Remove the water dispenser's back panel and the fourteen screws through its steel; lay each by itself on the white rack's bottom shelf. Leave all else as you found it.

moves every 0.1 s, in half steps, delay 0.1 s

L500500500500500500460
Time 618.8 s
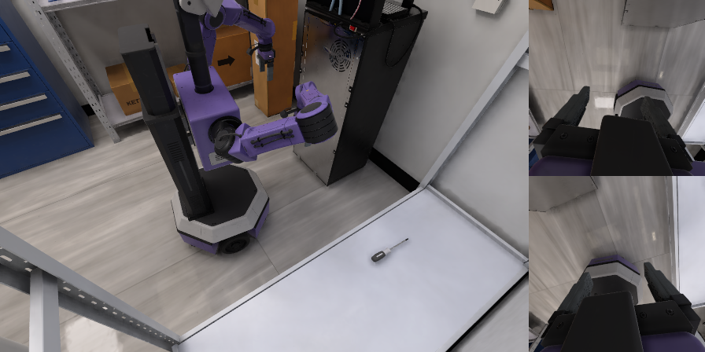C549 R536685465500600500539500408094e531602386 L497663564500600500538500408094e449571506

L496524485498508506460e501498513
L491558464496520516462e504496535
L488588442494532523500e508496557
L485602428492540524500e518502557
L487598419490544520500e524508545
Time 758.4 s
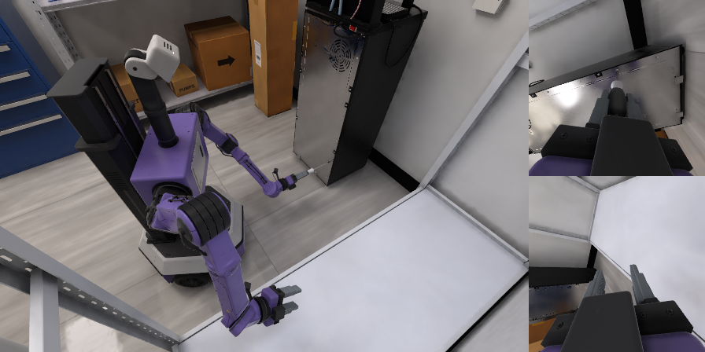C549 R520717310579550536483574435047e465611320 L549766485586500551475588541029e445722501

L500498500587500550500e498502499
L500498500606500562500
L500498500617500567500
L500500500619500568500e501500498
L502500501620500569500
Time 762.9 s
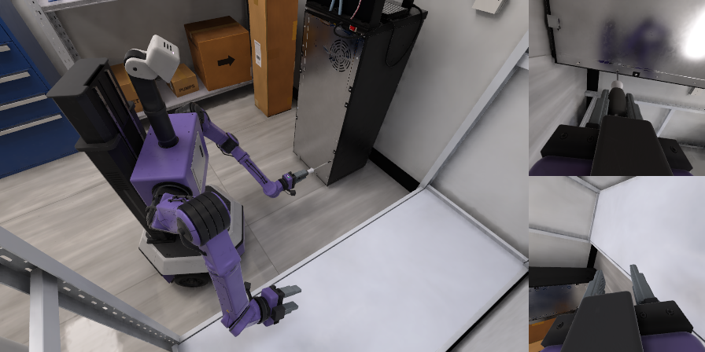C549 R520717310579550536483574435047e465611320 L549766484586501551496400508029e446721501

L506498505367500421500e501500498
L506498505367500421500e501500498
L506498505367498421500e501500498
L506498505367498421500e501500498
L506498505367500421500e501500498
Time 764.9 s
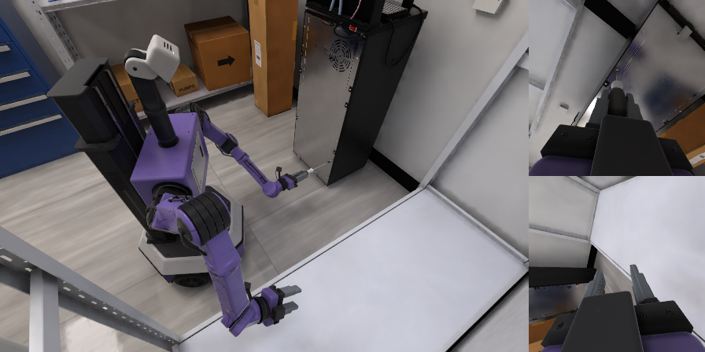C549 R520717310579550536483574435047e465611320 L549765484586501551451531582029e445722501

L500500500620500569500
L500498500620500569500e500500500
L500498503620500569500
L499498502622500570500
L500498500622500570500e500500500
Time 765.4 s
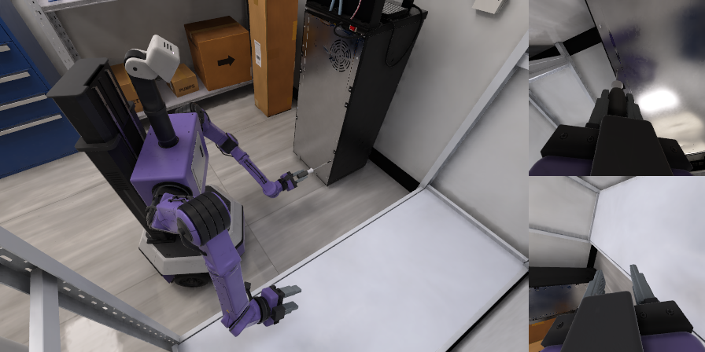C549 R520717310579550536483574435047e465612320 L549766484586501551460440569029e445722501

L500498500622500570500
L500500500620500569500e498502496
L502500501620500569500
L502500501620500569500
L499498502622500570500e501500498
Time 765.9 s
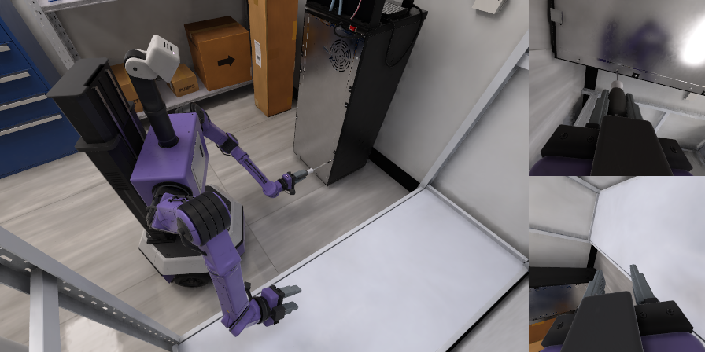C549 R520717310579550536483574435047e465611320 L549766484586501551502400498029e445722501

L499498502622500570500
L499498502620500569500
L500498500620500569500e501500498
L502498501620500569500
L500500500622500570500
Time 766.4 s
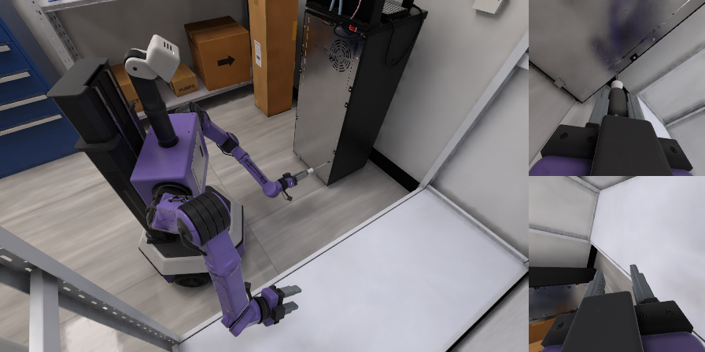C549 R520717310579550536483574435047e465611320 L549765484586501551543445428029e446721501

L502500501622500570500e501500498
L502500501622500570500
L502498501617500567500
L503498502596500555500e503500500
L506498505568500539500
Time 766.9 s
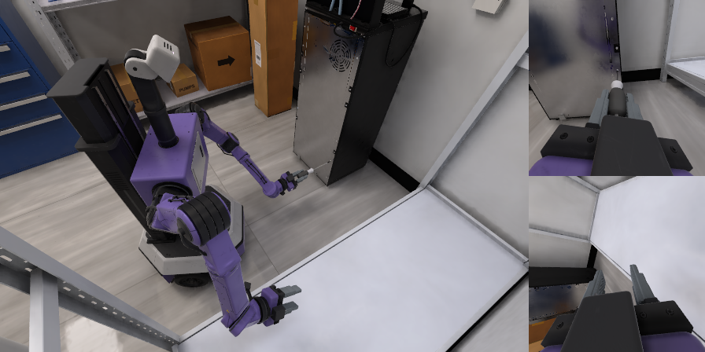C549 R520717310579550536483574435047e465612320 L549766484586500551547536420029e446721501

L505498504541500522500
hold
hold
hold
hold
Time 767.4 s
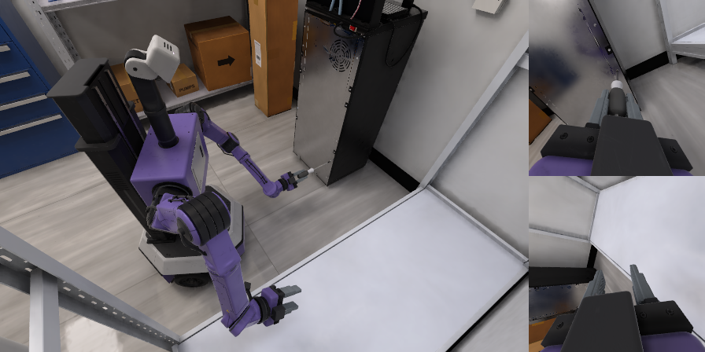C549 R520717310579550536483574435047e465612320 L549766484586500551540560431029e447721501

hold
L505498504466500478500
L506498505433500459500e501500496
L506498505405498444500e501502496
L506498505392500437500e500502497
L506498505389500435500e501500498
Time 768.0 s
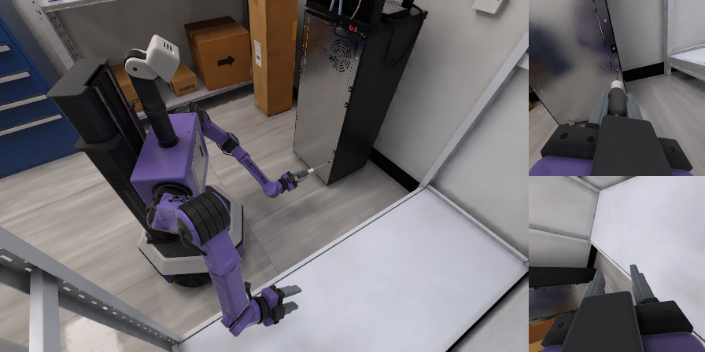C549 R520717310579550536483574435047e465611320 L549766484586500551548534419029e446721501

L506498505387500434500e501500498
L506498505387500434500e501500498
L506498505394500436500e501500498
L505498506421500453500e501500498
Le503500500
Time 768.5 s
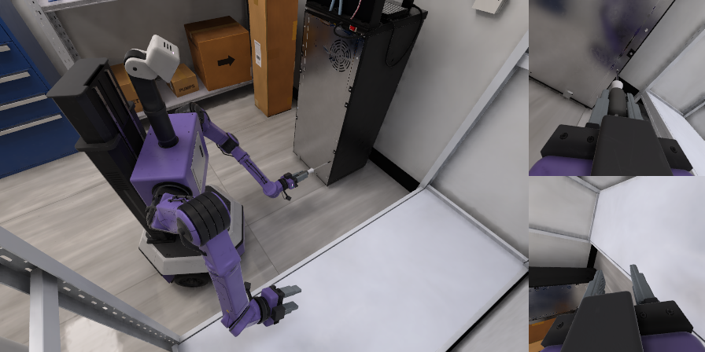C549 R520717310579550536483574435047e465612320 L549766484586500551544450426030e446721501

hold
hold
hold
hold
L500498500
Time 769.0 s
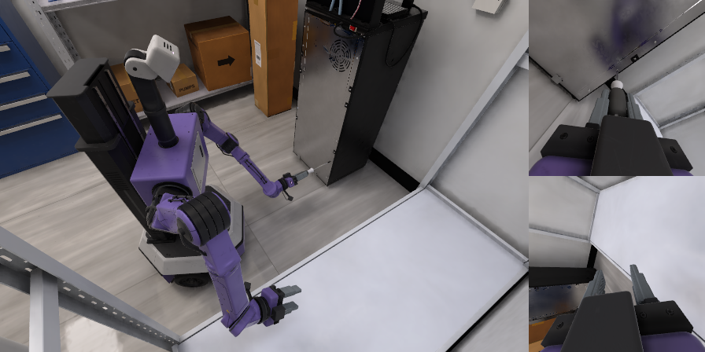C549 R520717310579550536483574435047e465612320 L549766484586500551537432437029e446721501

L491498496
L472498485
L454500474506500502500
L460500476538500522500
L478500486576500542500e488506499
